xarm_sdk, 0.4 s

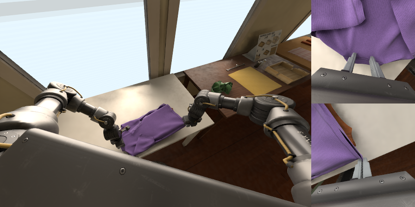R 479 -133 84, 0 0 -100, 41 -91 0, 3. L 261 303 13, 0 0 -100, -71 -70 0, 40. Base. Head 14 54. Camera 120 17 788, 56 14 -81, 25 -97 0
right.set_servo_cartesian([479.1, -132.5, 83.7, 179.8, 0.1, 24.5])
right.set_gripper_position(20)
left.set_servo_cartesian([260.6, 302.6, 13.4, -179.9, 0.1, -45.3])
left.set_gripper_position(306)
base.move(0.0, 0.0, 0.0)
head.move(14.3, 54.4)

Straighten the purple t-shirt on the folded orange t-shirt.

right.set_servo_cartesian([479.1, -131.6, 84.1, 179.8, 0.1, 24.3])
right.set_gripper_position(25)
left.set_servo_cartesian([259.6, 304.1, 10.3, -179.9, 0.4, -45.3])
base.move(0.1, 0.0, 0.0)
